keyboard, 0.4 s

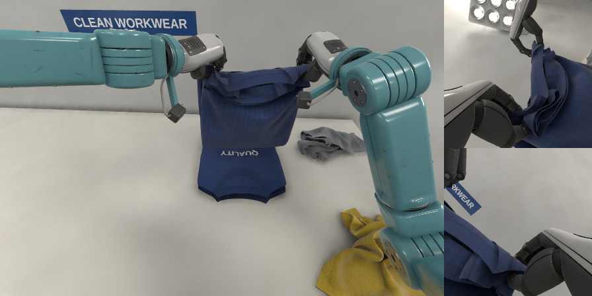R 183 185 470, 0 72 70, -9 -69 71, 5, tips 14 38 123, 21 58 124, 4 59 124. L -26 184 468, 6 68 73, -76 51 -41, 4, tips 16 -39 123, 21 -58 124, 4 -58 124. Base. Head 0 41. Camera 1351, 0 66 75, 100 0 0

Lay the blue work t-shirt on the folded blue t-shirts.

R> f1 w6 x5 L> a1 f1 w6 x4
